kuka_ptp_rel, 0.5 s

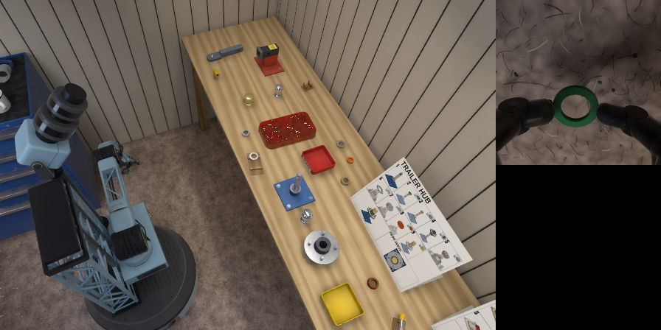R joints -87 85 -1 57 2 38 56, 114 815 56, 0 -1 -100, 87 49 0, 41, tips 0 -36 158, 30 95 176, 0 28 160, -30 95 176. Torso joints 29. Base. Camera 250 -709 2212, 26 46 -85, 89 -45 3

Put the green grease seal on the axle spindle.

PTP_REL {A1 0.00, A2 -0.06, A3 0.07, A4 0.12, A5 -0.12, A6 -0.06, A7 0.09}
GRIP(26.1)
SET_torso({t1 46.9})
